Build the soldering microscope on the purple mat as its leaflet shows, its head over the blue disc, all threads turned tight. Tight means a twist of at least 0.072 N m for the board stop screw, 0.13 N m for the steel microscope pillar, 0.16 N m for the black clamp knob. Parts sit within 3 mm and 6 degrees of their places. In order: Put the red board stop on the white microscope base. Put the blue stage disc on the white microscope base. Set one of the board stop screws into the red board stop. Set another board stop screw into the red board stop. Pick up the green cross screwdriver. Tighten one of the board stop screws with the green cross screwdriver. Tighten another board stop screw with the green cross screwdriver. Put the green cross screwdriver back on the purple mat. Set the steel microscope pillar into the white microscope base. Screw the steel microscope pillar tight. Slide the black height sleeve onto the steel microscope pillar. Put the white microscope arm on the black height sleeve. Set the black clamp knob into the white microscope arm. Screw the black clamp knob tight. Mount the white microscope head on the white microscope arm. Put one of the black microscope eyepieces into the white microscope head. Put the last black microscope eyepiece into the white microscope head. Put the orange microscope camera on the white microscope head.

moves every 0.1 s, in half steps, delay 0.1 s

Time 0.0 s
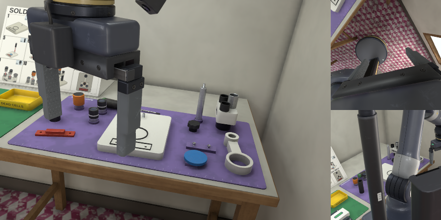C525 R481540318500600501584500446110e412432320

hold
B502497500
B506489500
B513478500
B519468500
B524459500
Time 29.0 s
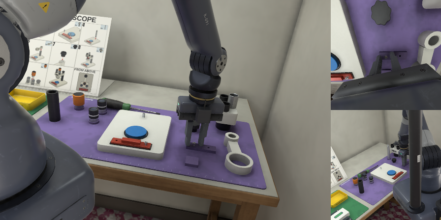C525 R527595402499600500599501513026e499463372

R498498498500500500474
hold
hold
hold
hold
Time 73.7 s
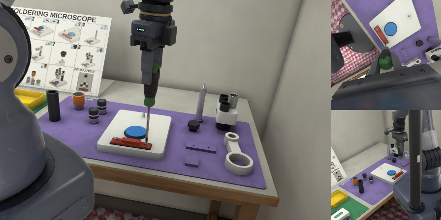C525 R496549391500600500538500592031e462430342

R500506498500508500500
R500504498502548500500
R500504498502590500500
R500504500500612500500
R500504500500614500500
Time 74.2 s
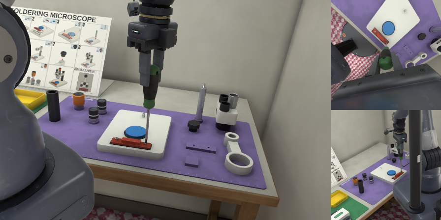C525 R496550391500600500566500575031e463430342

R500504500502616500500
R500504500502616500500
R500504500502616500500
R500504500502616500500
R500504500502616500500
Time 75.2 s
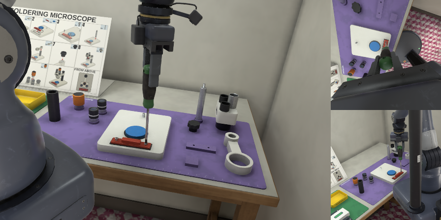C525 R495550391499600499528500404031e463430343

R502504500502616500500
R500504500502616500500
R500504500500616498500
R500504500500614500500
R502504498502616500500
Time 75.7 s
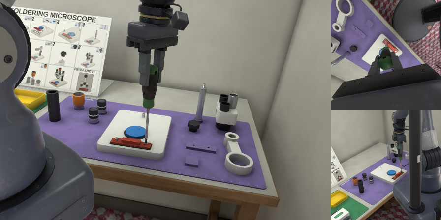C525 R495550391499600500429499429031e463430343

R500504498502618500500
R500504500500618500500
R500504500500608500500
R500504498500568500500
R500504498502526500500
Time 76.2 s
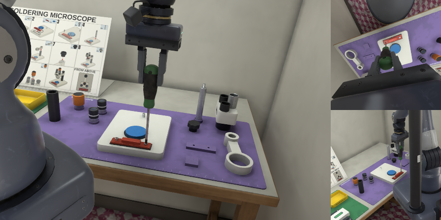C525 R496550391499600500403499526031e463430343

hold
hold
R500496500
R500490500500492500500
R500490500500450500500
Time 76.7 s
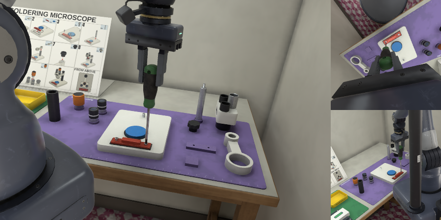C525 R496550391499600500407499536031e463430342

R500494500500406500500
R500498500500388500500
R500498498500382500500
R500500498500382500500
R500500498500380500500
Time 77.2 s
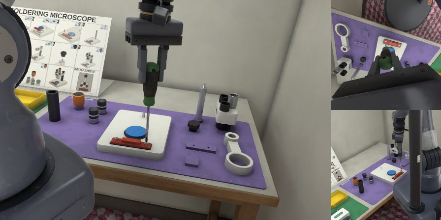C525 R496549391500600500414500448031e462430342

R500500500500380500500
R500498500500380502500
R500498498500380502500
R500498498500382500500
R500498498502380500500
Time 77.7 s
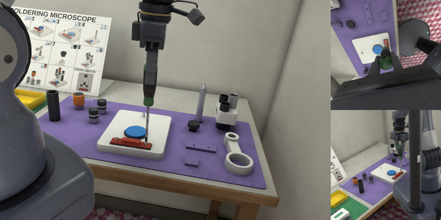C525 R496549391499600500509500400031e463430342

R500500498500380500500
R500500498500380500500
R498500500500388500500
R500502500500428500500
R500508498
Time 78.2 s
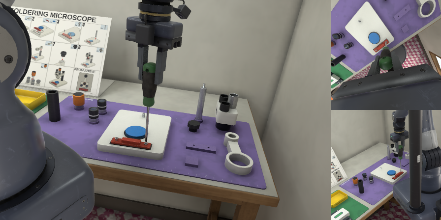C525 R495549391499600500591501458031e462430342

R500508498500496500500
R500506500500506500500
R500504500502542500500
R500504500502582500500
R500504500502600500500
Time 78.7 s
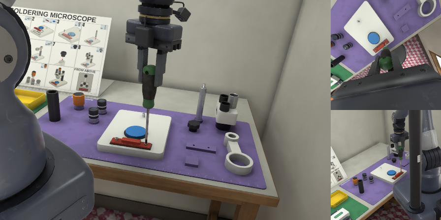C525 R495550391500600500583500444031e463430343

R500504500502602500500
R500504500502604500500
R502504500502604500500
R502504500502604500500
R500504500502598500500
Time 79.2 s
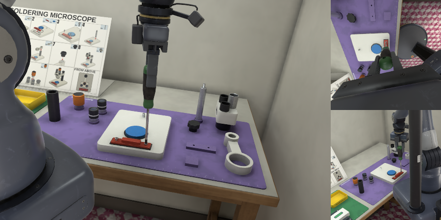C525 R495550391499600500503500400031e463430343

R500504500502562500500
R500504500500528500500
hold
hold
R498484498502486500500
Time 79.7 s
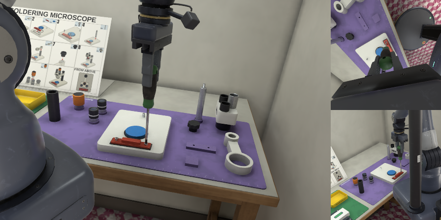C525 R495550391499600500468500405031e463430343

R494466500502466500500
R488466500500438500500
R484478500500416500500
R484488500500406500500
R484494500500406500500
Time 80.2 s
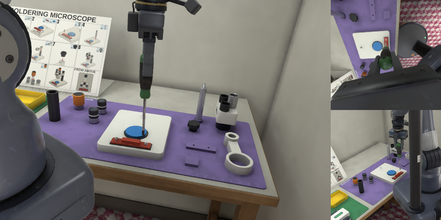C525 R493544392500600501519501402031e459429338

R482498500500404500500
R482500500500404500500
R484500500500404500500
R484500502500404500500
R484500502500406500500
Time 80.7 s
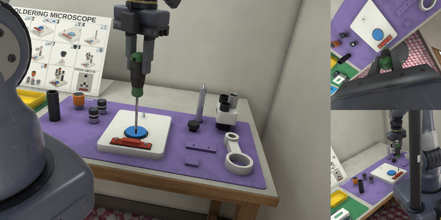C525 R488544392500600500589501454031e457428337

R484500500500406500500
R484500500500404500500
R482500500500404500500
R482500500500406500500
R484500500500404500500
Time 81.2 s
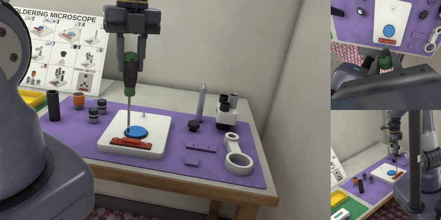C525 R483544392500600500591500541031e456428337

R484500502500404500500
R484500502500404500500
R484500500500406500500
R484500500500406500500
R484500500500406500500
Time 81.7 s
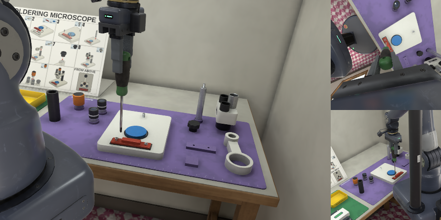C525 R479544393500600500525500597031e455428336

R482500500500404500500
R482500500500404502500
R484500500500404502500
R484500500500408500500
R486500500502414500500
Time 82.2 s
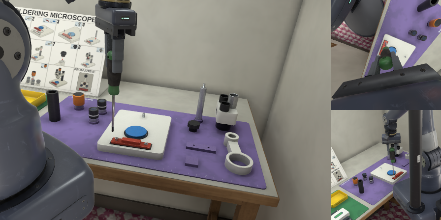C525 R474545393499600500440500580031e453428336

R492500500502446500500
R498498500
hold
hold
hold
hold
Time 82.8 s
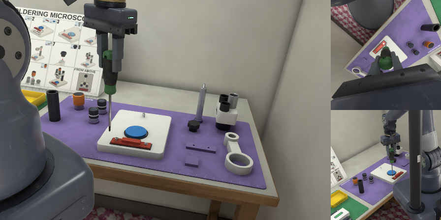C525 R472545394499600501418499557031e453427335

hold
R520504500
R536510500
R528514500
R514516500
R504514498
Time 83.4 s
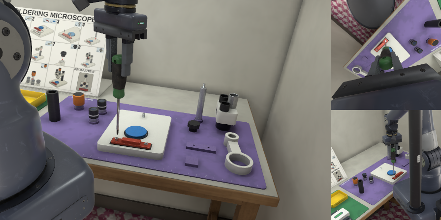C525 R478547394499600501418499557031e455428338

R502510498
R500508498
R500510498500508500500
R500510498498548500500
R500510494498594500500
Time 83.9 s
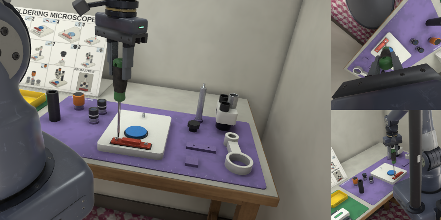C525 R478549394499600501422499563031e456428340

R500510492500616500500
R500510490500620500500
R498510492498618500500
R496510492496620502500
R496510492496620502500
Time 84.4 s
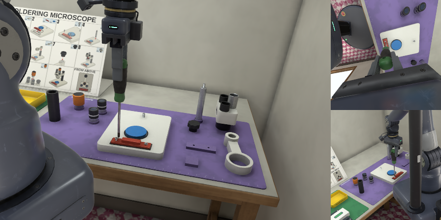C525 R478549393500600502517498598031e455428339

R494510494498620502500
R492510494498622502500
R492510496500620504500
R492510498500622504500
R492510500500622504500
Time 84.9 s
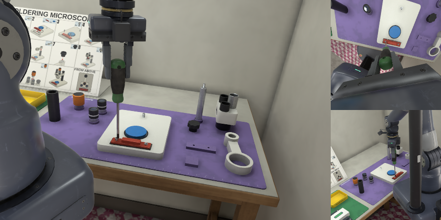C525 R477549392501600501596499528031e455428338

R492510502500622504500
R494510502500620504500
R494510502502618504500
R494510504502620504500
R496510504502622504500
